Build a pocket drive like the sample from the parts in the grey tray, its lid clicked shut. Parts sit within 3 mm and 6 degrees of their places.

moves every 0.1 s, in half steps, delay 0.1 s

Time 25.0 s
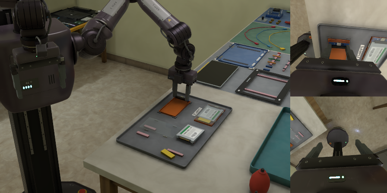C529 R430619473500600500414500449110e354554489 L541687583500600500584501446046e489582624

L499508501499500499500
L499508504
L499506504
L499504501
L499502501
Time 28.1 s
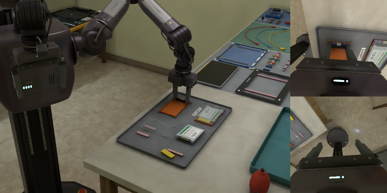C529 R430619473500600500414500449110e354554489 L542691584500600500584500446046e490583624

L497498500500502500505
hold
hold
hold
hold
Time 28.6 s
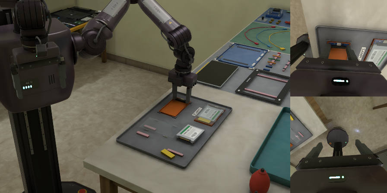C529 R430619473500600500414500449110e353554489 L542691584500600500584500445051e490583624

hold
L497490500
L497482500
L496480502
L497482503
L499488501
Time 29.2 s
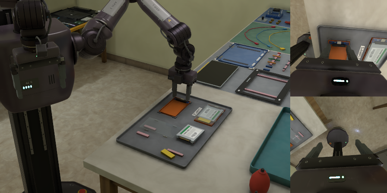C529 R430619473500600500414500449110e353554489 L541687584500600500584500445051e488582624

hold
hold
L497492500500500500528
L498484496
L497480476499500501500
L497478452
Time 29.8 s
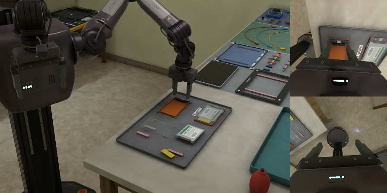C529 R430619473500600500414500449110e354554489 L542685583500600500584500445051e487581624

L499484416497500503500
L499490387495500503500
L499496374495500503500
L498500375495498503500
L499502390
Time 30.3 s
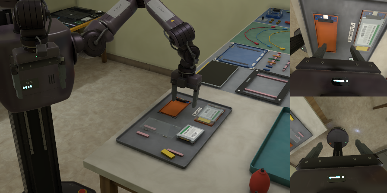C529 R430619473500600500414500449110e354554489 L542682559498600497584500445079e500588617

L500502404496500502500e555532441
L499502408496500502500e538502433
L499504405496500502500e525474418
L497508404495500503500e517470411
L497508425
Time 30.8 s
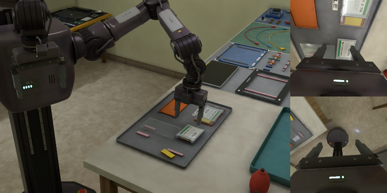C529 R430619473500600500414500449110e353554488 L543683531495600494584501446079e514592599

L497504455496502499500
L497498482496502499500
hold
hold
hold
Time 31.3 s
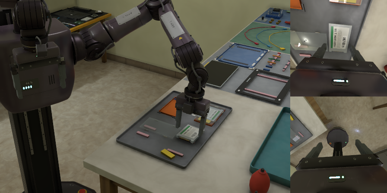C529 R430619473500600500414500449110e353554489 L542685519494599492584501446079e515589590

L500502503
L502508507
L501514508
L499516504
L497514500
